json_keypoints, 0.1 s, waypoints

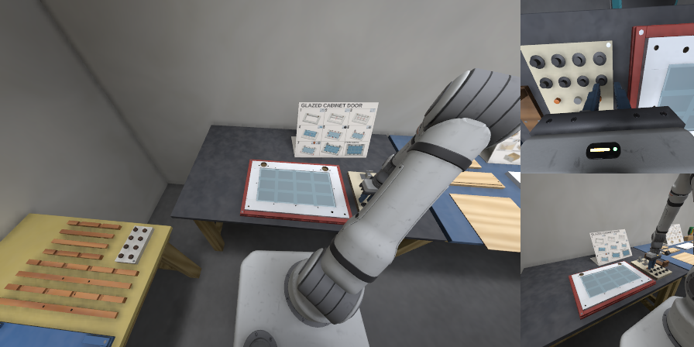R 409 -306 64, 0 2 -100, 2 100 2, 26. Base. Camera -1 152 738, 63 2 -78, 3 -100 0
{"arm": {"points": [409.4, -308.2, 184.4, 408.3, -328.7, 63.9, 409.4, -282.9, 64.8]}, "base": [0.0, 0.0, 0.000]}

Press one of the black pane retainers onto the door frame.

{"arm": {"points": [404.5, -313.4, 180.5, 402.5, -335.2, 60.4, 405.4, -290.4, 60.6]}}
